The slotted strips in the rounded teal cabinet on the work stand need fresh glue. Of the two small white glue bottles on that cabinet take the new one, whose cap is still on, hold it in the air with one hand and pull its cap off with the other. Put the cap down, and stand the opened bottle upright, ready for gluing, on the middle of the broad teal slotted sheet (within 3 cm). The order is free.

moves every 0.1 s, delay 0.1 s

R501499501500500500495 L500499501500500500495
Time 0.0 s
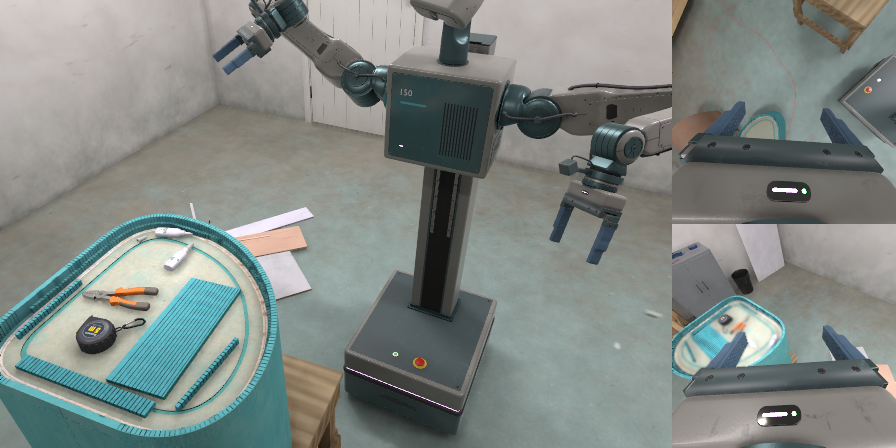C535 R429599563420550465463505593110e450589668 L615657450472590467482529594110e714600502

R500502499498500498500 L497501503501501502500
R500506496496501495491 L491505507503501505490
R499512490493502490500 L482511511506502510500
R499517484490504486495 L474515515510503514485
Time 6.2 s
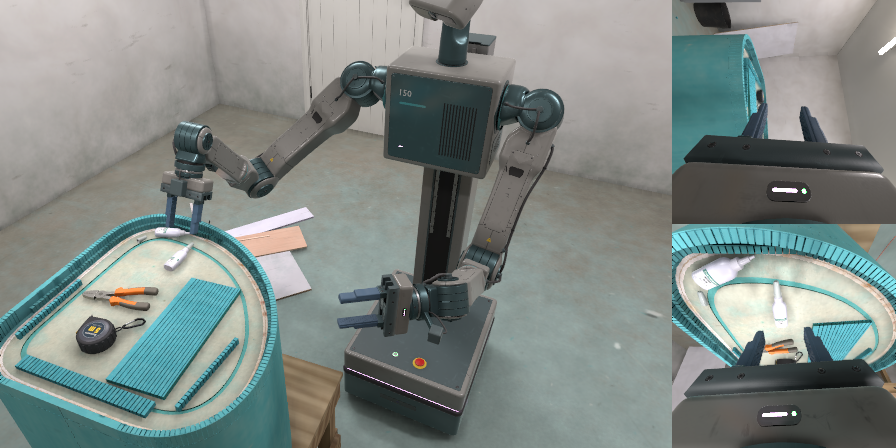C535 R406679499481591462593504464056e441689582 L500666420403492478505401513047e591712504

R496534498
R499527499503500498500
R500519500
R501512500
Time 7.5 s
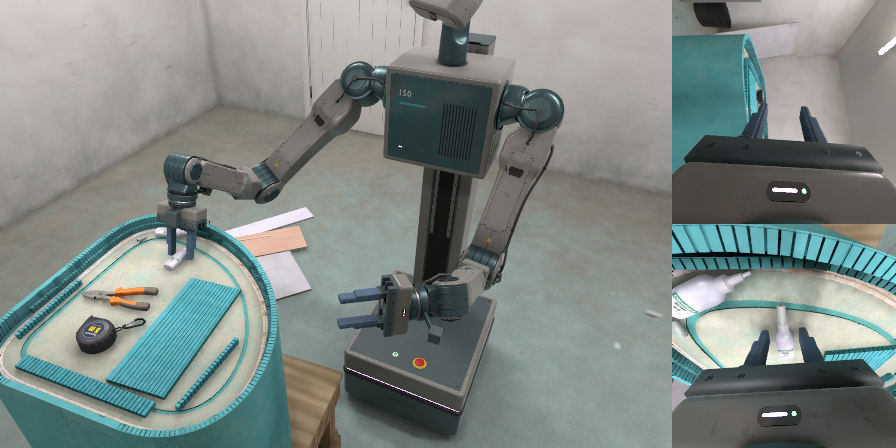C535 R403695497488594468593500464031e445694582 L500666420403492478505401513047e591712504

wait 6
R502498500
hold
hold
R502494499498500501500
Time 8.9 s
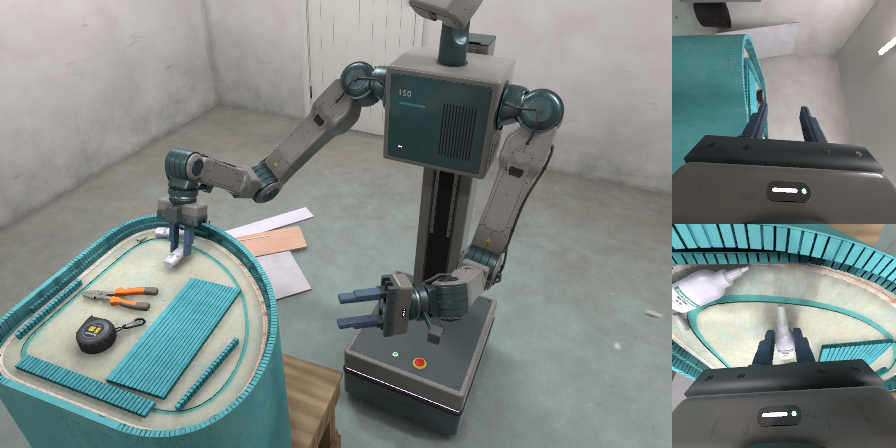C535 R404691497486593465593500464026e444693582 L500666420403492478505401513047e591712504

R522449483494495503500
R533456473493493503500
R543467465493492502500
R549482459493491502500
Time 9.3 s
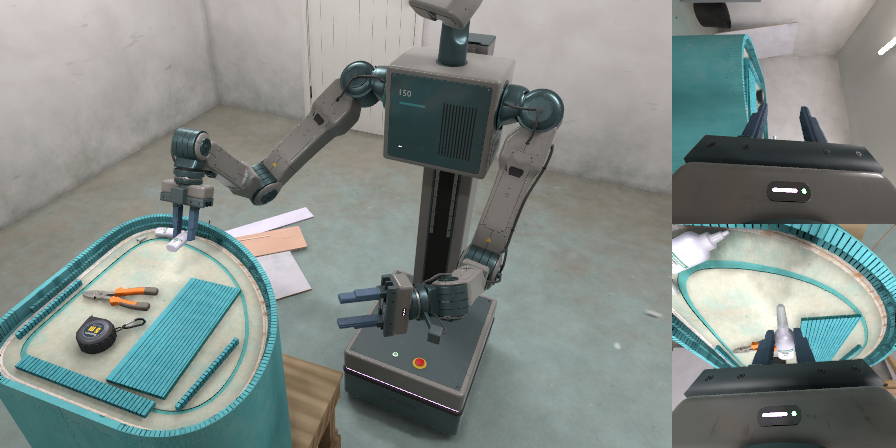C535 R412676490486589457595501470026e444690574 L500666420403492478505401513047e591712504

R553490456494491503500
R554496456495491503500
R554497456495492503500
R554497456496492502500 L500499500500501500500
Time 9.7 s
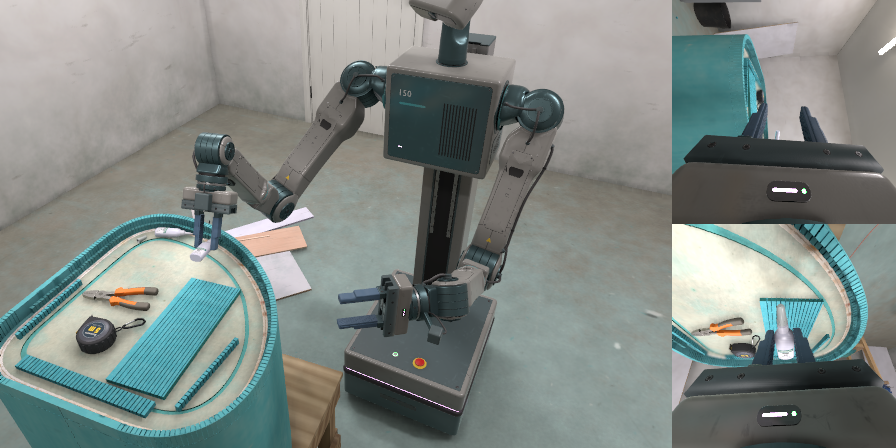C535 R429673475488586450598502480026e456694558 L500666420403492478505401513047e591712504

R554498456497492502500 L498501500501502500500
R554498456499491501500 L497502500501503499500
R554499456501491501500 L497503499501503499500
R554498456502491500500 L497503499501503499500
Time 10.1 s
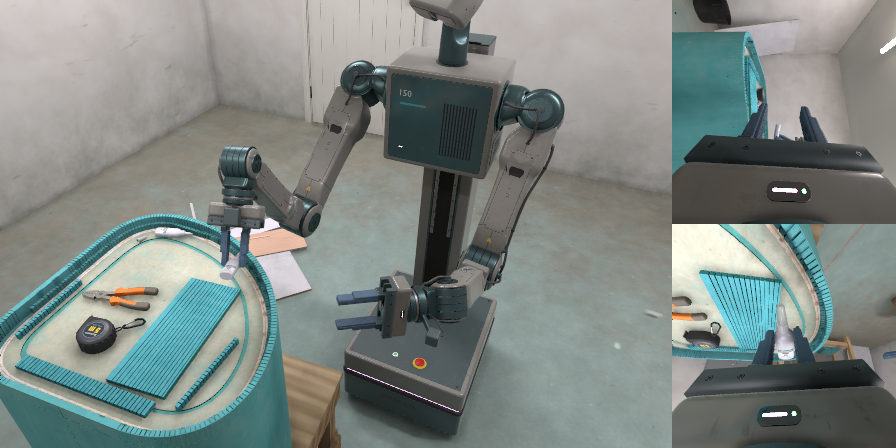C535 R447673459491584447599504489026e475696542 L499667420402493481505401512047e590711503

R554498457503491500500 L496503500501503499500
R554498457504491500500 L496502500501503499500
R554497458504490500500 L496502500501503499500
R554496457504490499500 L496502500501502499500
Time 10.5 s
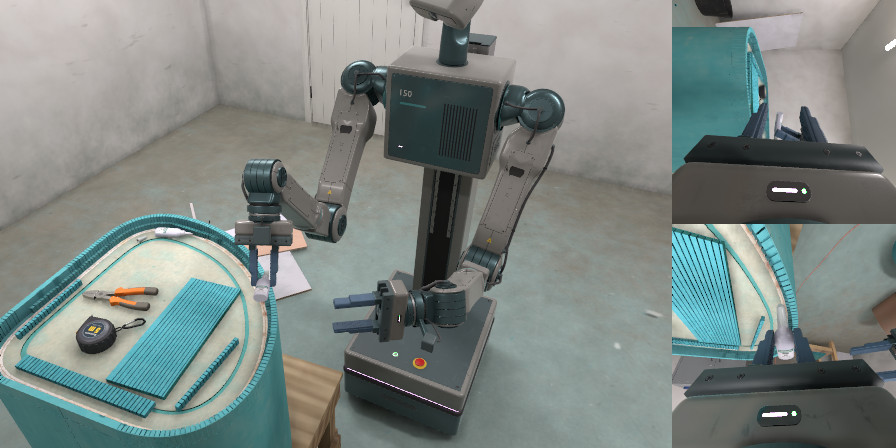C535 R465673444497587450600504500026e492692528 L498668420401494484504401510047e590710501

R552495459504491499500 L496503500501502499500
R545494465505493498500 L495503500501503499500
R535495474506495498500 L496502500501503499500
R520496485 L497501501
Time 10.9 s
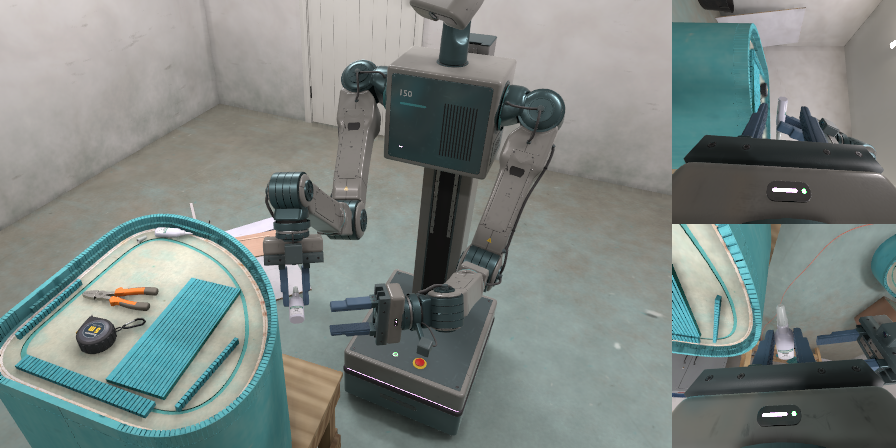C535 R481672430503589455599502511026e505683518 L496670419401496487503400509047e589709500

R509497494
hold
R500497501500500500500
R500498501
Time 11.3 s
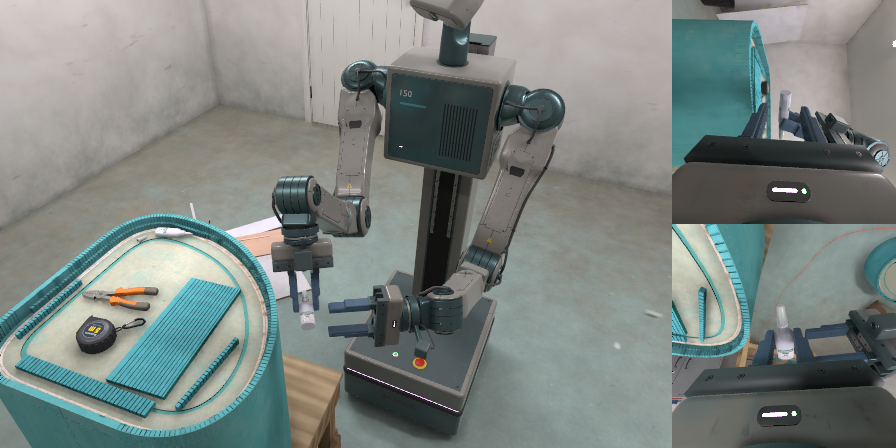C535 R485671427505591458599500512026e508679515 L495670419401496488503400509047e589709499

hold
hold
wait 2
R499499502
L499499501
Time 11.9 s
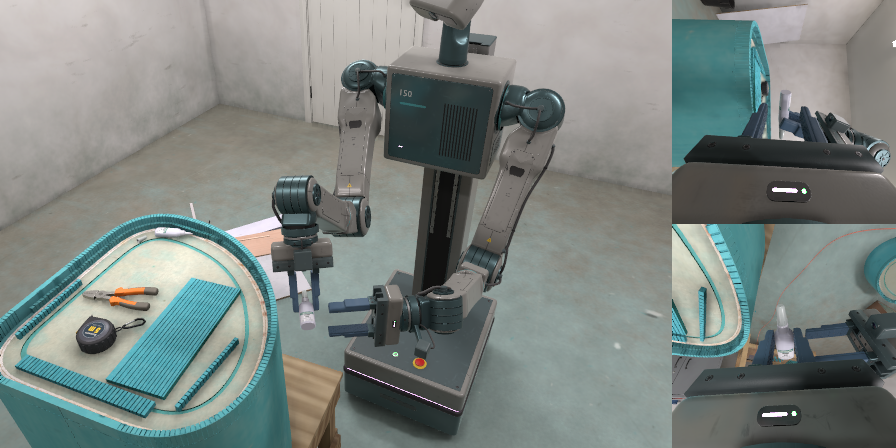C535 R485671427505591458599500512026e507679515 L495670419401496488503400509047e589709499

hold
hold
hold
hold
L493497500
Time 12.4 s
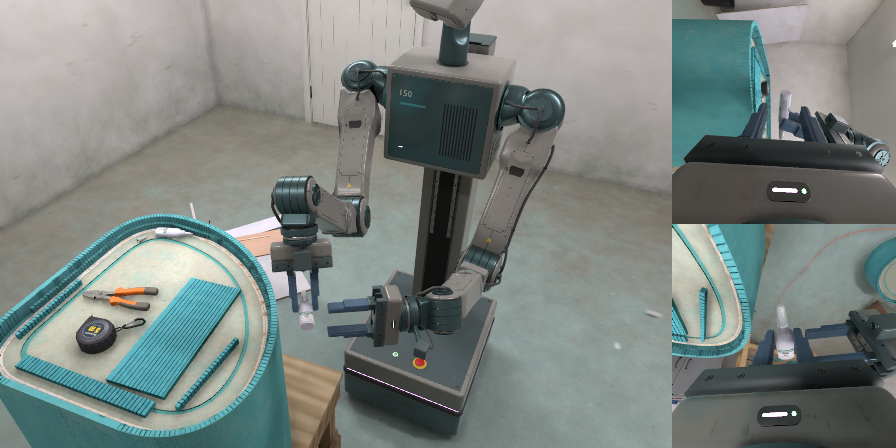C535 R485672427505591458599500512026e507679515 L495671419401496488503400509047e589708499

L484496498499501499500
L474495496
L470496496499501499500
L473497497
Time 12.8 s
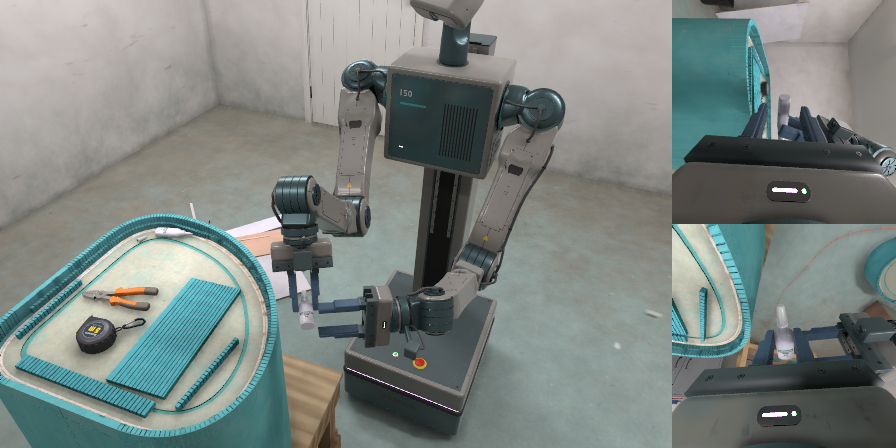C535 R485672427505591458599500512026e507679515 L489670418401497489502400509047e586706498

L481498499499500500500
L490498500
hold
hold
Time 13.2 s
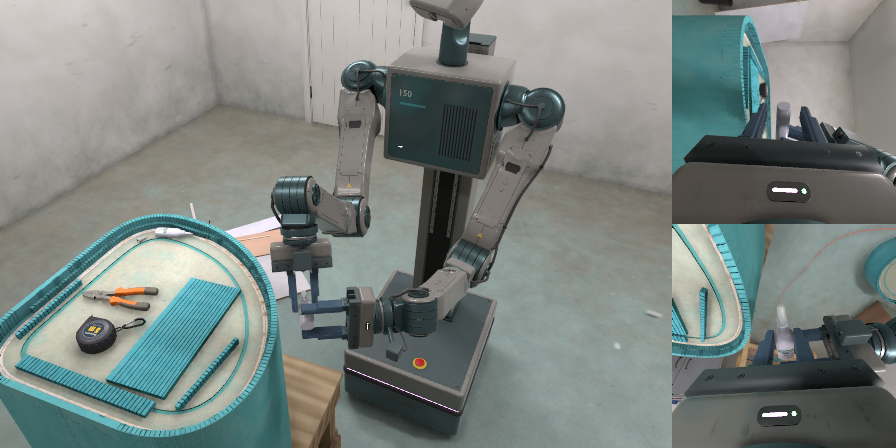C535 R485672427505591458599500512026e507679515 L483669417401497489502401510047e580703497

L500498501500500500460
L500498501500500500460
L500498501500500500460
hold
L501499501500500500460
L501499501500500500479
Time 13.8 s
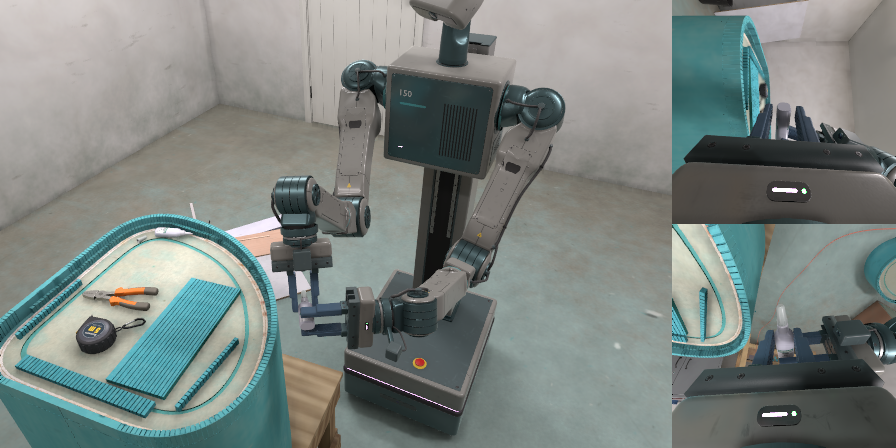C535 R485672427505591458599500512026e507679515 L483669417401497489502401510021e580702497

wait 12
R500498501500500500525
hold
hold
hold
hold
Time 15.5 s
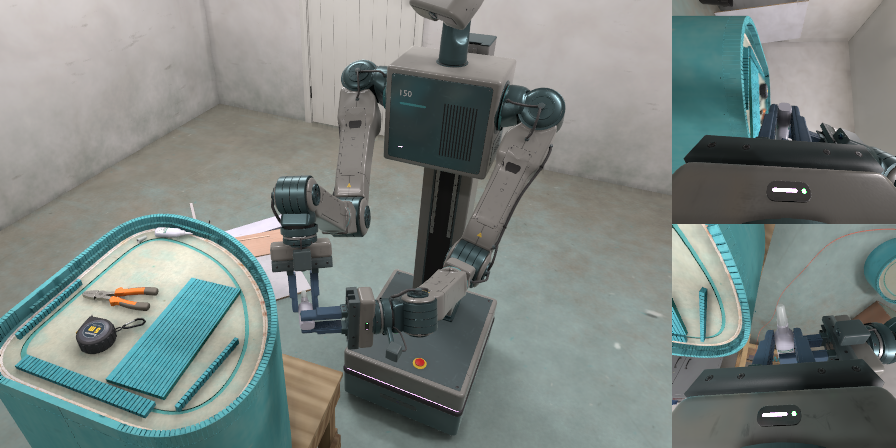C535 R485672427505591458599500512027e507679515 L483669417401497489502401510018e580702497

hold
L501498501
hold
R500499502 L501498501502500500500
R500498503 L501499501505500501500
R500496504 L500500501511500501500
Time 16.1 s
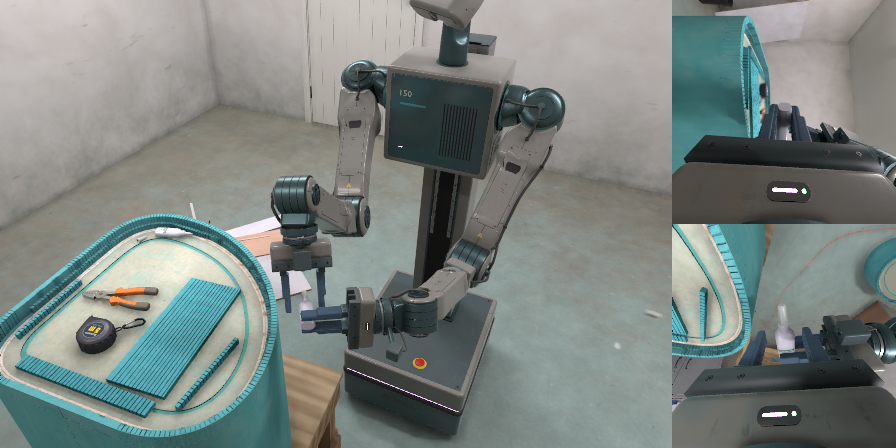C535 R484671427505591458599500512051e507679515 L483669417401497489502400509018e580702497

R500493504501500500500 L500500501516500502500
R500492505 L500500501520500503500
R500491504501499501500 L501500501522500503500
R500491504 L501501501523500503500
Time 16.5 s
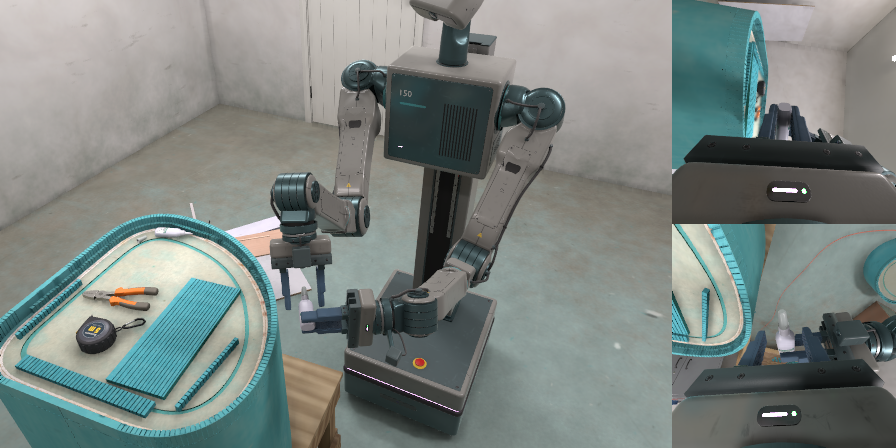C535 R484670428505591459599500512051e507678515 L483670417401497488504400493018e580703497

R500490503 L501501501523500503500
R500489502501500500500 L500501501523500503500
R500489502 L500500501523500503500
R501489500501499500500 L500500501523500503500
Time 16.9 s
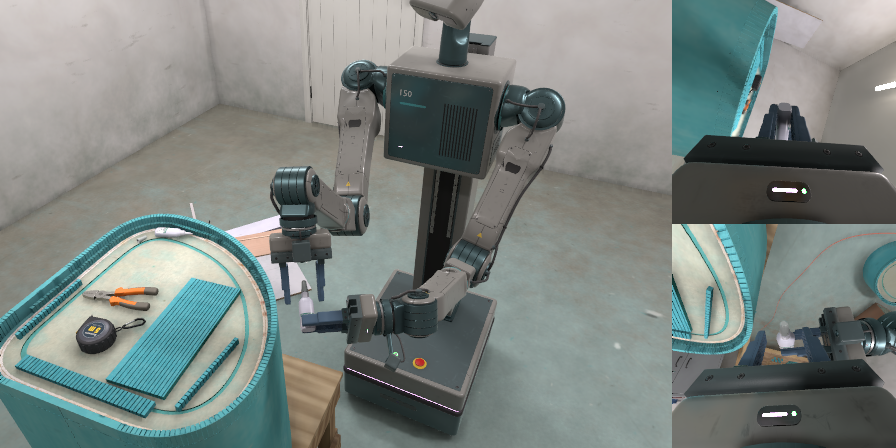C535 R484667429505591459599501513051e506677514 L483671417401497488507406466018e581703498

R501489499 L501500501522500503500
R501489498 L501501501522500503500
R501489498499500500500 L501501501522499503500
R501489497 L500501500523499503500
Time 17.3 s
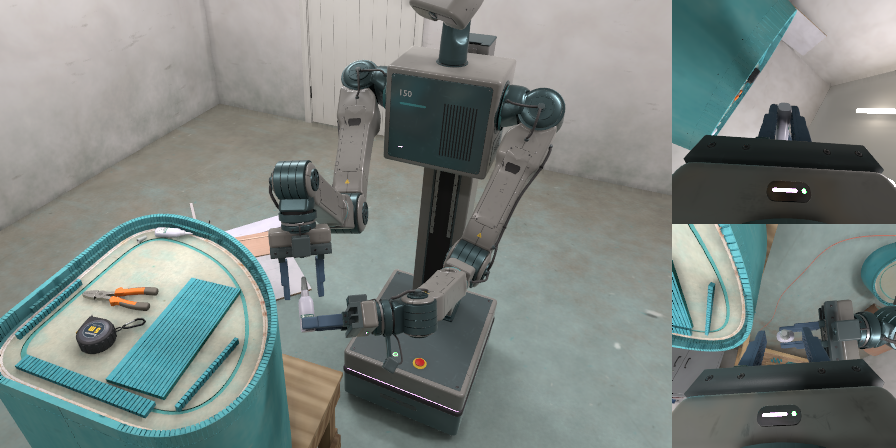C535 R484664428505592460599501514051e506674513 L483671417401497487510419443018e581703498

R501489496 L500500501523500503500
R501489494500499500482 L500500501523500503500
R501490493501499500500 L501500501522500503500
R501490492502499500500 L501500500522500503500
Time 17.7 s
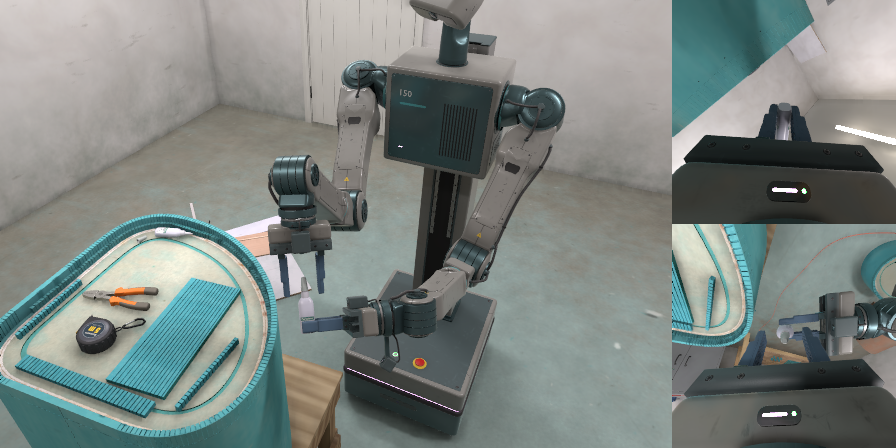C535 R484661426505591460599501514051e505671512 L483672417401498485513438423018e580704499

R501490492503500500500 L501500500522500503500
R502491491 L501500501523500503500
R502491490 L500501501523500503500
R502493489501499500500 L500501501523500503500
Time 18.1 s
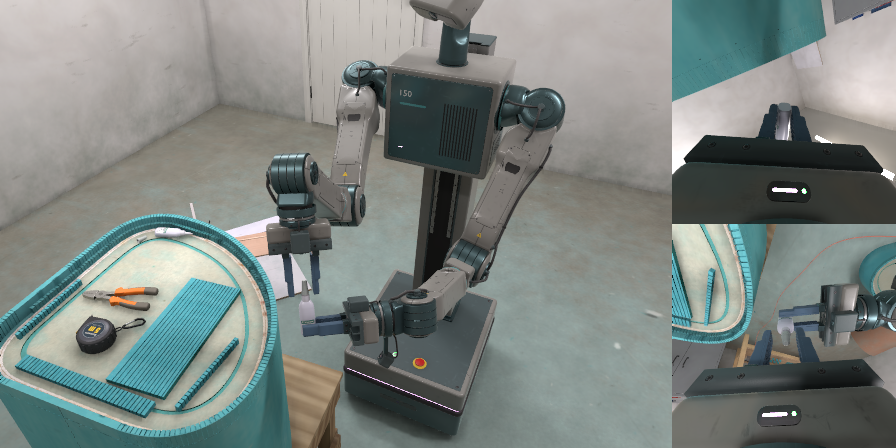C535 R485658423505593463599500515033e504665509 L483673416401499485514461409018e581704499

R502493488 L500500501522500503500
R502495489 L500500501520500502500
R502496491 L501500501517500502500
R502497494500500499500 L501500501512500501500
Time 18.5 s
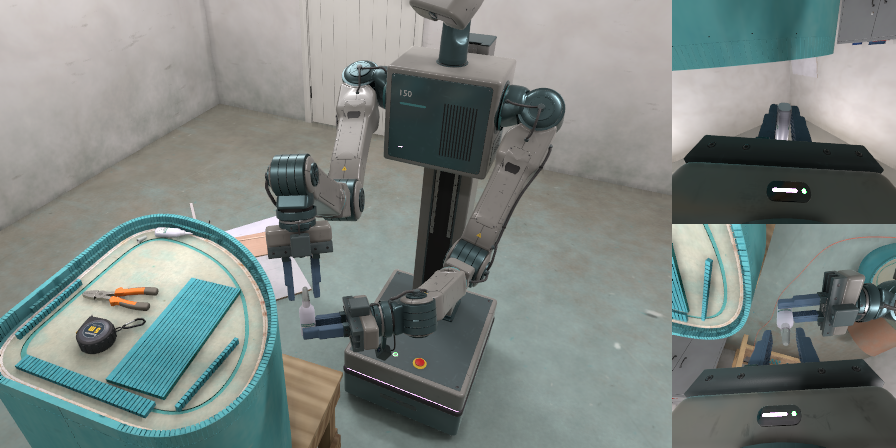C535 R485656419506593464599500515033e503660507 L483674416401500485515487402018e581704499

hold
hold
hold
R500499501
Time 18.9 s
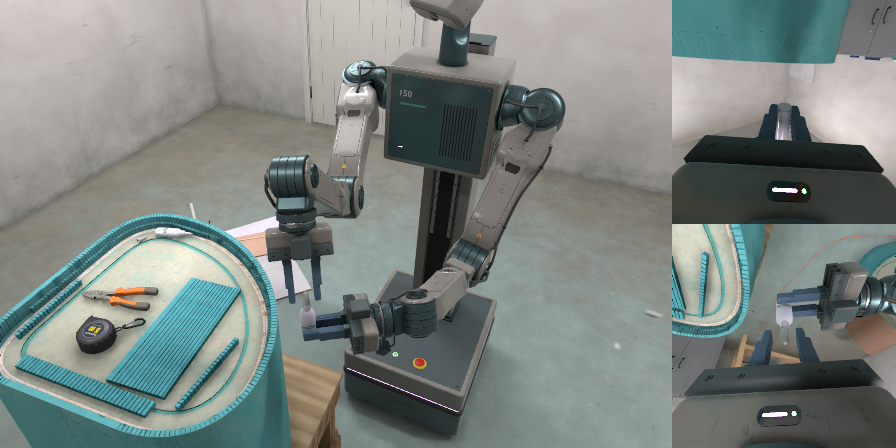C535 R486656417506593464599499515033e503658507 L483674416401501485515498401018e581704499

hold
R500499501500500500466
hold
hold
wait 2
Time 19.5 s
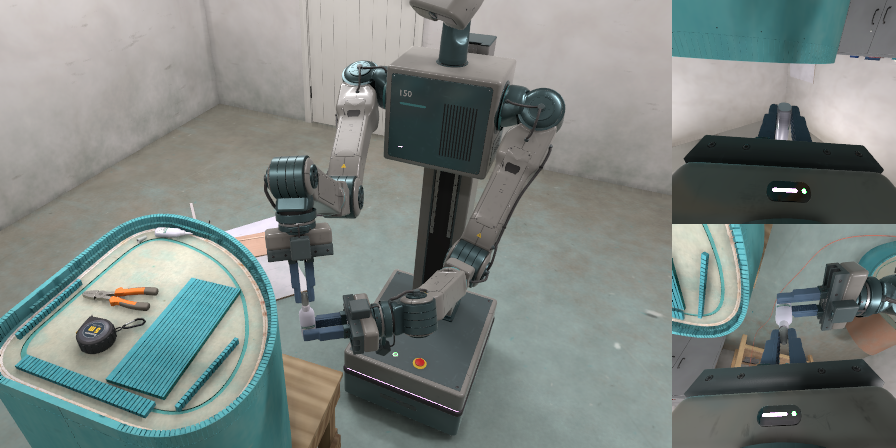C535 R485656417507593464599499516011e502658507 L483674416401501485515497401018e581704499

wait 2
R500496501
R500493502
R500488502
R500484502
